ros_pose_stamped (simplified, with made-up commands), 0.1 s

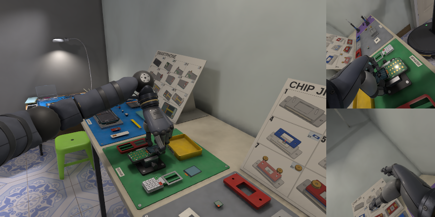R 531 -84 284, 52 85 9, 76 -51 41, 96, tips 15 -12 123, 21 106 124, 4 106 125, -13 107 122, -28 104 102. L 456 526 35, 0 0 -100, -24 97 0, 18, tips 17 -24 106, 18 -68 107, 6 -44 69, -10 -40 61, -21 -39 55. Camera 314 -10 406, 28 88 -38, 95 -30 1
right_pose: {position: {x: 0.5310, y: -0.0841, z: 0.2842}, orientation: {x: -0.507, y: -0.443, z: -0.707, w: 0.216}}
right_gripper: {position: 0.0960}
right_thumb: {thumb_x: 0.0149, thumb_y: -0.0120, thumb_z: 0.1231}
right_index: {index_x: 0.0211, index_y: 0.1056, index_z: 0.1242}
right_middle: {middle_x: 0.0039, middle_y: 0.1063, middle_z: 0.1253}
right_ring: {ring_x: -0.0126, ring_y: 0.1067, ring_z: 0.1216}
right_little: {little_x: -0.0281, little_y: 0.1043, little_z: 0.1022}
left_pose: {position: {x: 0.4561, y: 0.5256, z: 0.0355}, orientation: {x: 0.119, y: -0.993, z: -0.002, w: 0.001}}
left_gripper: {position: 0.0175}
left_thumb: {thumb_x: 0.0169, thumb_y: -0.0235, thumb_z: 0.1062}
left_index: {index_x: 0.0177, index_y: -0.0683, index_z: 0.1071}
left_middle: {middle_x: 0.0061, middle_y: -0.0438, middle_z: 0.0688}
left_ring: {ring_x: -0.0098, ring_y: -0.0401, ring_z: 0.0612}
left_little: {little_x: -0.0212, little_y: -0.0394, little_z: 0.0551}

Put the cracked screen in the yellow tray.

right_pose: {position: {x: 0.5310, y: -0.0840, z: 0.2841}, orientation: {x: -0.507, y: -0.443, z: -0.707, w: 0.217}}
left_pose: {position: {x: 0.4562, y: 0.5258, z: 0.0402}, orientation: {x: 0.119, y: -0.993, z: -0.002, w: 0.001}}
left_gripper: {position: 0.0025}
left_thumb: {thumb_x: 0.0170, thumb_y: -0.0287, thumb_z: 0.1047}
left_index: {index_x: 0.0180, index_y: -0.0629, index_z: 0.1056}
left_middle: {middle_x: 0.0061, middle_y: -0.0438, middle_z: 0.0658}
left_ring: {ring_x: -0.0099, ring_y: -0.0407, ring_z: 0.0585}
left_little: {little_x: -0.0202, little_y: -0.0404, little_z: 0.0530}
